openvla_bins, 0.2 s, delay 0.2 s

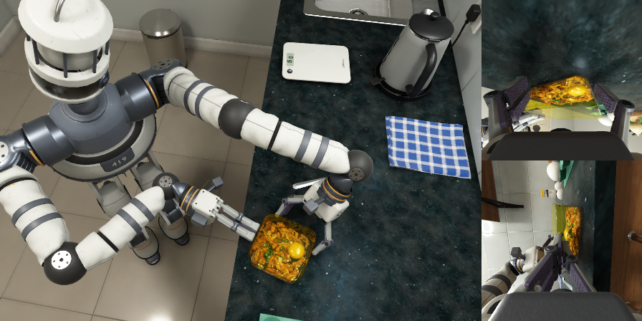R 22 168 848, 89 45 -10, -13 45 88, 0. L 141 176 871, -44 71 55, 61 69 -40, 110. Camera 1766, 0 -51 -86

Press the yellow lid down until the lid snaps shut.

128 128 128 128 128 128 0 128 128 128 128 128 128 234
